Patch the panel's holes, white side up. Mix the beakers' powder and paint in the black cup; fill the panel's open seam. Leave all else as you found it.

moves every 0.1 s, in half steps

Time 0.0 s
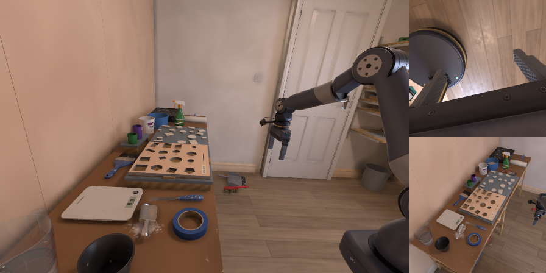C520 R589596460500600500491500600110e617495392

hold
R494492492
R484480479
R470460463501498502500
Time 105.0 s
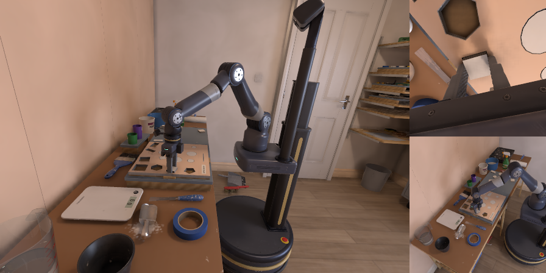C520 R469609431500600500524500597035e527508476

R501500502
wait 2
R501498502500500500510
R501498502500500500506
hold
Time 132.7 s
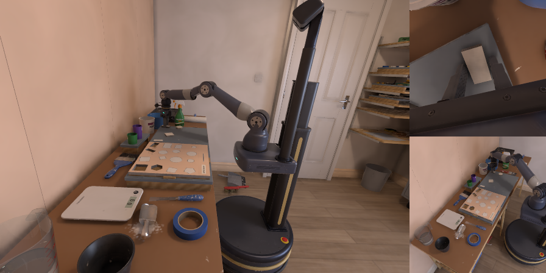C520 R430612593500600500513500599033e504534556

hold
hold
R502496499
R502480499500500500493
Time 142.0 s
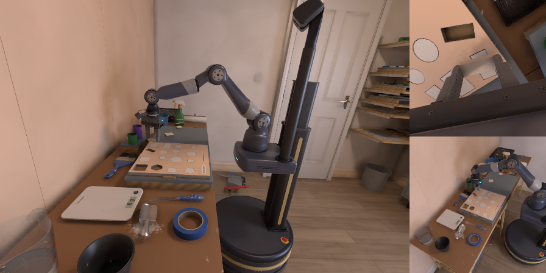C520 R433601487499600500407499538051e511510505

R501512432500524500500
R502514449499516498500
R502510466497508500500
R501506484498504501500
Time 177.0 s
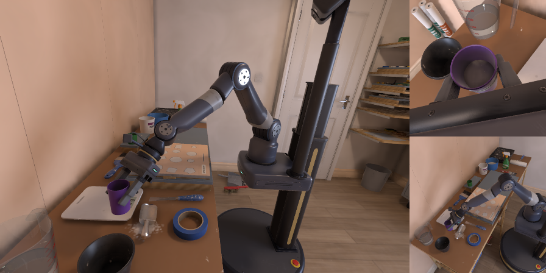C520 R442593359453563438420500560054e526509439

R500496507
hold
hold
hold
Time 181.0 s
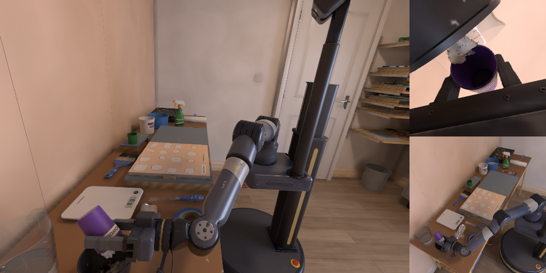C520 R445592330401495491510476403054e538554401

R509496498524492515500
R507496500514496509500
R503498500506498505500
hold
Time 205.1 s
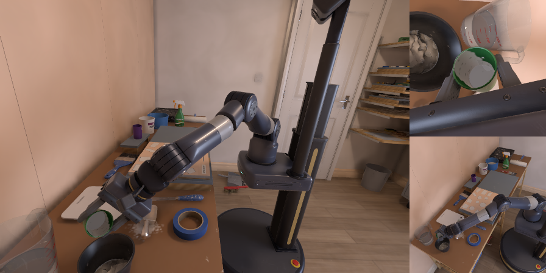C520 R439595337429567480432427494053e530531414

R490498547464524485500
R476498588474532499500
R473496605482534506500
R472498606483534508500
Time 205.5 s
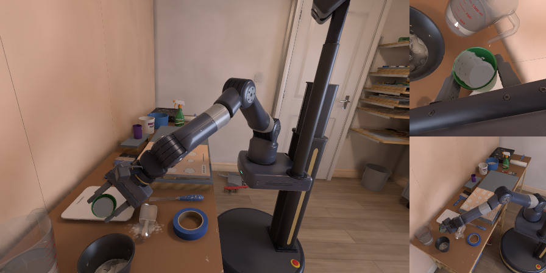C520 R435595353427566480431432525053e529521423

R470498607482536506500
R472498606482534506500
R471496609483536508500
R471496609482536506500
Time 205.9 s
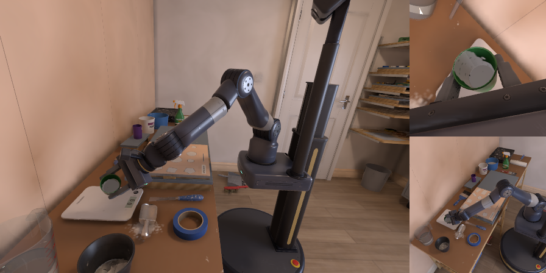C520 R428595377420560492445433550053e527514431

R473498605482534506500
R475498606482534506500
R475498606482536506500
R474498609483536508500
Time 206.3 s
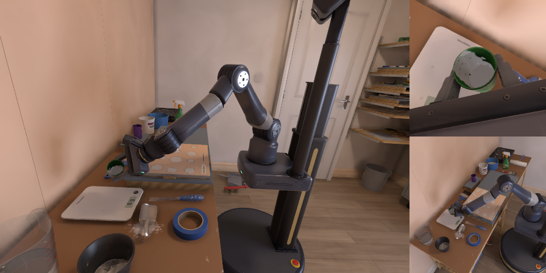C520 R422595400418556505464440571053e524510438

R474500609483536508500
R475498606482534506500
R476498608480534507500
R476498605480534507500
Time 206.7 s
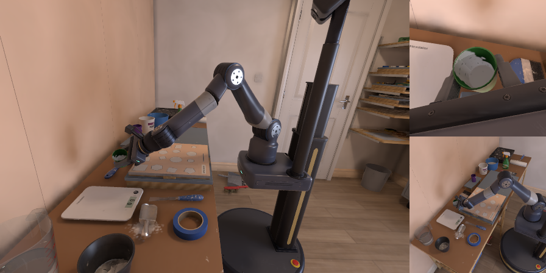C520 R416595423418554520488450586053e521509445

R476500608482534506500
R476500608482534506500
R477500607483536508500
R477498607483536508500
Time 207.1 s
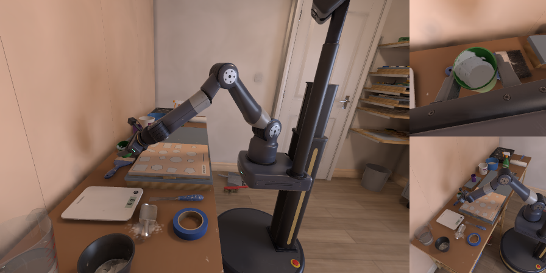C520 R411596447422553533513462592053e516510453

R477500607482534506500
R477500607482534506500
R477500607482534506500
R477500607482534506500
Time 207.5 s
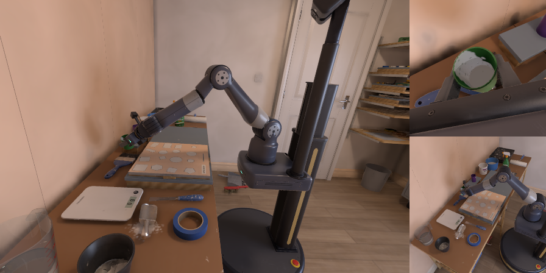C520 R405596470430556545539476589053e511512461

R479500608483534508500
R479500606483534508500
R479500603482534506500
R480502600482534506500
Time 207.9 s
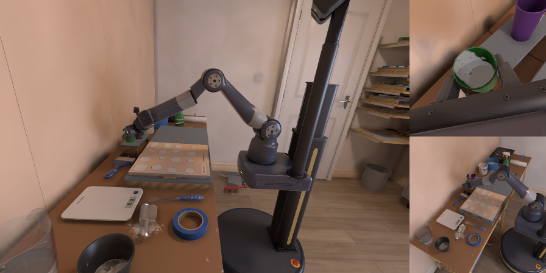C520 R400597493441559555562490578053e506516471

R483508590483532508500
R487516572486528505500
R492526546492516503500
R495532524
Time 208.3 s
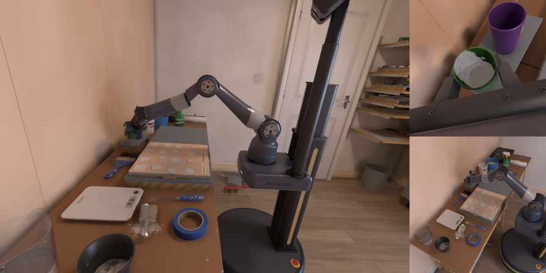C520 R397601509450563559576500565053e501523477

R499534508
R502532503
R503522500
R502512499
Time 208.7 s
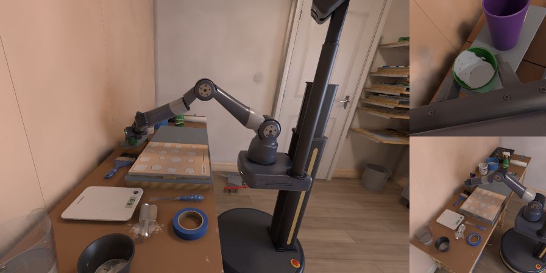C520 R397608510450563559576500565053e499527478

hold
hold
hold
hold
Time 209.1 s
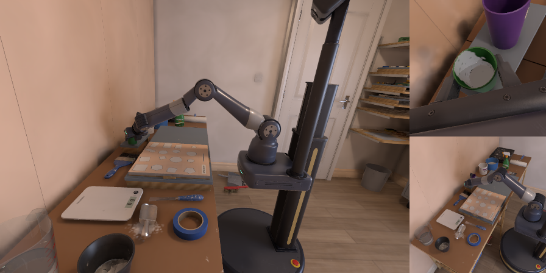C520 R397608510450563559576500565053e499527478

R501500502500500500512
hold
R501500502
hold
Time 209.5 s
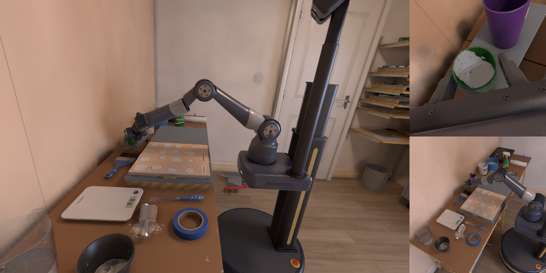C520 R397609510450563559576500565065e499527478

hold
R506492495
R513484488
R522474476
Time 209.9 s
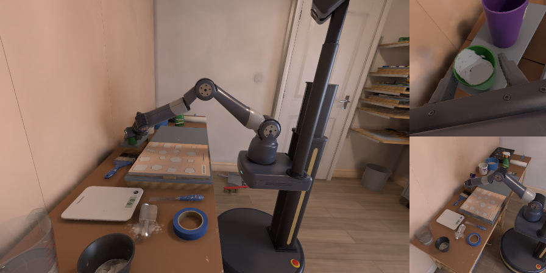C520 R398607509450563559576500565065e500525477

R530462467
R536456461
R537454460498500501477
R549468448496494495500
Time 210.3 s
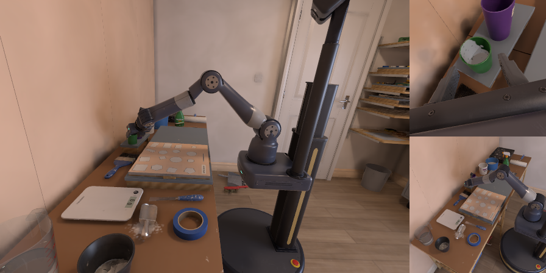C520 R405599500449563559576500565063e506516473

R566488435496486488500
R575502426494480485500
R578506424492480483500
R578508424492480483500
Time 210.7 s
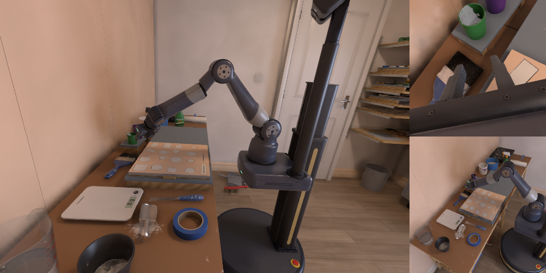C520 R420598485449570550567496574042e516504468

R580508423494478485500
R580506423492478483500
R580506423492478483500
R579506426492478483500
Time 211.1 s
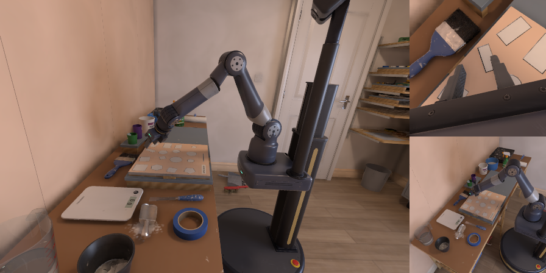C520 R437599468450578538553493585042e527496464

R579506426492478483500
R580504423492478483500
R581506422492478483500
R581506424492478483500
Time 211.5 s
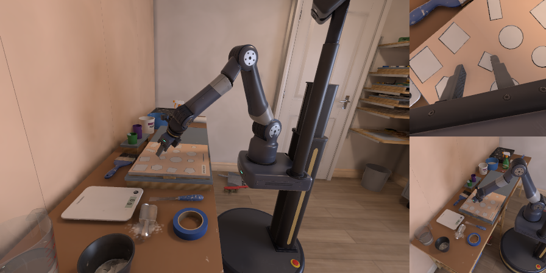C520 R455601450455586525537492593042e537491461

R579506426492478483500
R581504424492478483500
R581504424492478483500
R579506426492478483500
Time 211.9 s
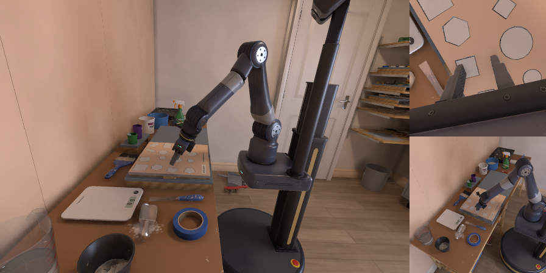C520 R472602434462592514520493598042e545488458

R580506423492478483500
R581504422492478483500
R582504423492478483500
R578508427492478483500
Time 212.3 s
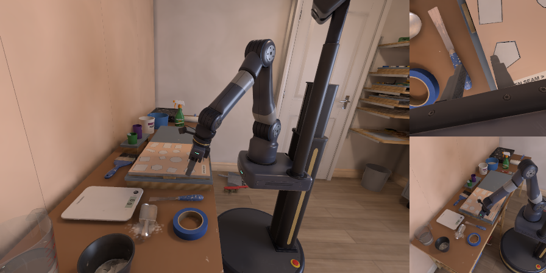C520 R490603417472596504503497600042e551486455

R570514433492480483500
R545524454496486488500
R514532479
R498528494
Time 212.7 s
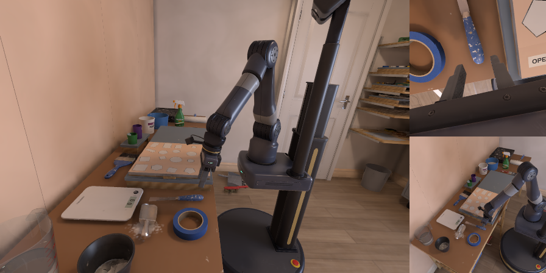C520 R500608407480598499492499600042e551488450

R497512500497500500500
hold
hold
hold
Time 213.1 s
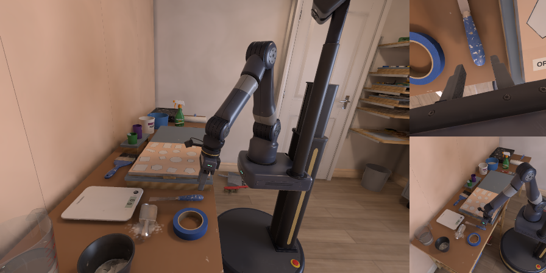C520 R500610406480598498492500600042e550489449

hold
hold
R498500501
hold
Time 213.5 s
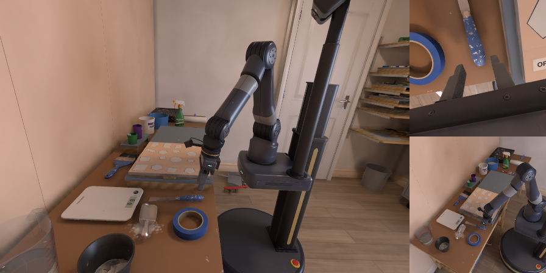C520 R500610406480598498492500600042e550489449

hold
R501502502
R498522501
R494544502
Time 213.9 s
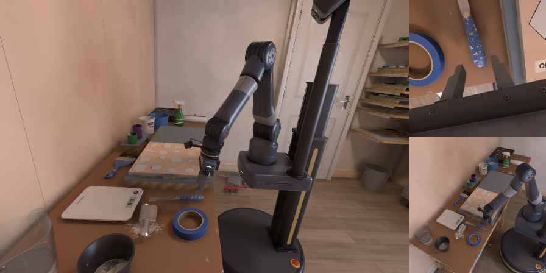C520 R499612406480598498492500600042e549490448

R490556503
R488556501
R492544499
R496526501
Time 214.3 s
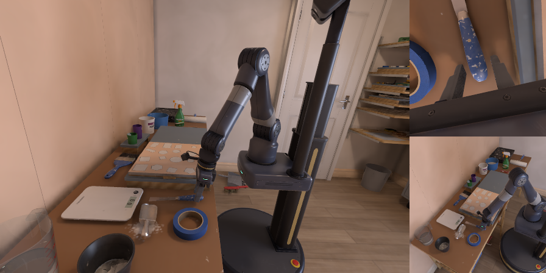C520 R497624406480598498492500600042e542496441

R498512501
hold
hold
hold
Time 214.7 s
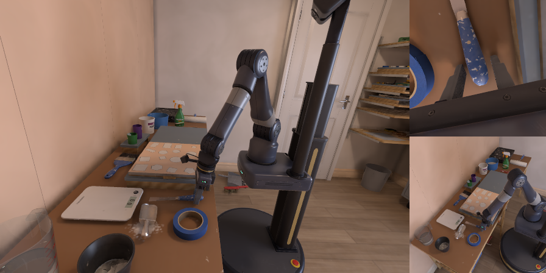C520 R497625406480598498492500600042e541497441

R501500502
R501504502
R501506502
R501498502
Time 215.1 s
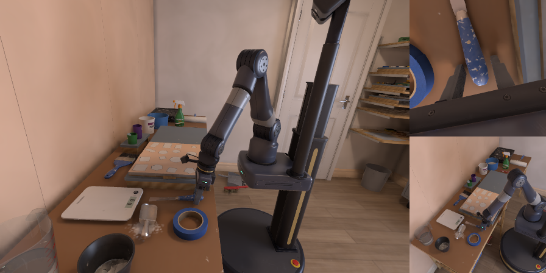C520 R497626406480598498492500600042e541497440

hold
hold
hold
hold
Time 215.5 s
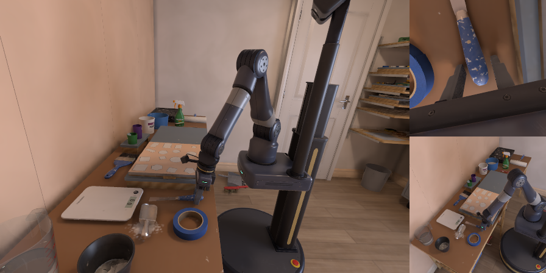C520 R497626406480598498492500600042e541497440

hold
R500498503500500500460
R500498503500500500460
R500500503500500500461
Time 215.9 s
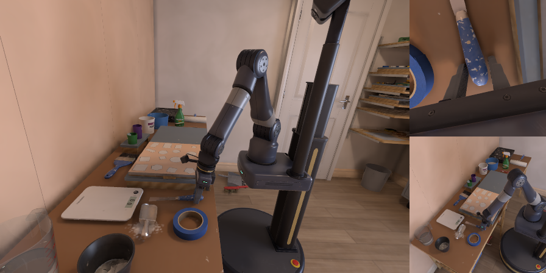C520 R497626406480598498492500600030e541497441

R501500502
hold
hold
R501496502
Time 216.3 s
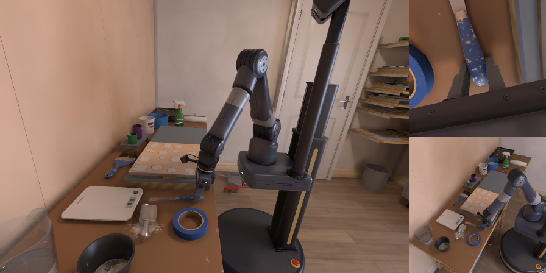C520 R497626406480598498492500600027e541497440

R501484502
R500466500500502500500
R491446492496506498500
R483434480494510495500
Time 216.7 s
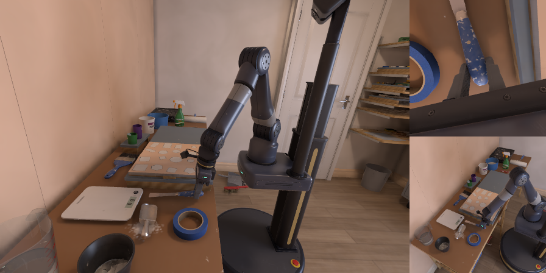C520 R496619405481598498494501600027e544494444

R472444469487516490500
R464460459482524486500
R461468454481526484500
R458470451481528484500
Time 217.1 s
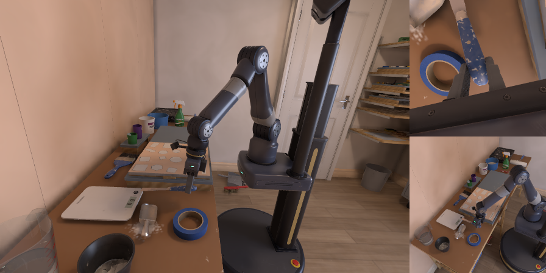C520 R489609396490599489511512599027e541494446

R456470451481528484500
R456468451480528483500
R456468451480528483500
R456468451479526486500
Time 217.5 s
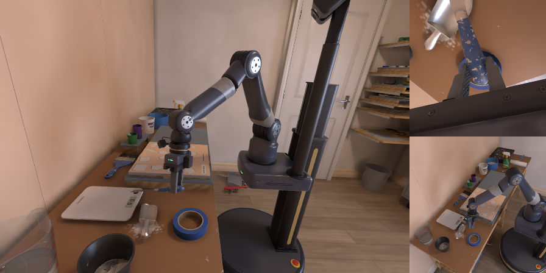C520 R479603385499597476535523591027e535498444

R457468450479528486500
R457466450481528484500
R456468451480528483500
R454468449478528484500
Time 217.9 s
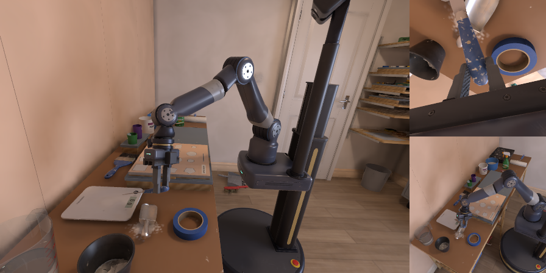C520 R469596374504592462556530577027e528504442

R454466449479528486500
R453466450481528484500
R456466451481528484500
R454466449479528486500
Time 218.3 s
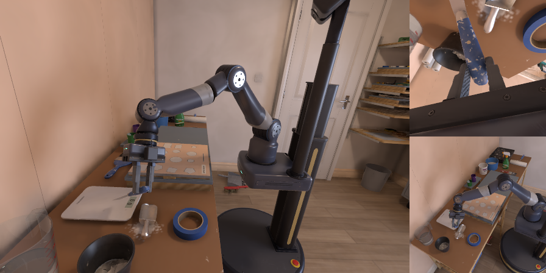C520 R458589362505585448575532558027e522512440

R454464449478528484500
R454466452480526483500
R454466452481526484500
R458468457482526486500
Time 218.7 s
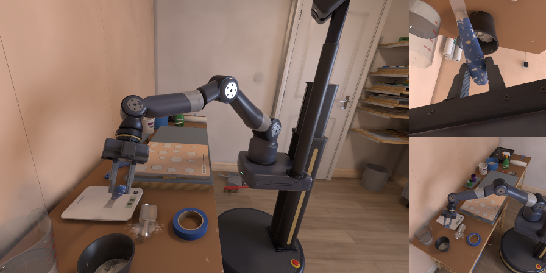C520 R448582351503576435588529537027e515522436

R469474468486520491500
R481484482491512494500
R491490492
R499496498497502500500
